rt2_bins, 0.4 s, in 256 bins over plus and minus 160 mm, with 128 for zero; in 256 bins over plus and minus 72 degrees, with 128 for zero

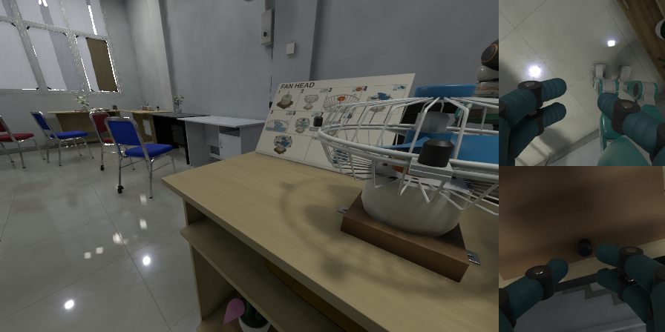R 555 -614 61, -1 -1 -100, 90 43 -1, 22, tips 0 -20 145, 12 19 147, -12 19 147. L 351 254 295, 0 0 -100, 1 -100 0, 25, tips 0 22 145, 12 -21 146, -12 -21 146. Base. Camera 188 -11 197, 93 -11 -34, -12 -99 0

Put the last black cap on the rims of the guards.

0 128 129 115 129 128 144 210 128 128 128 128 128 128 128 128 128 128 128 128 128 128 128 203 128 128 128 128 128 128 128 128 128 128 128 128
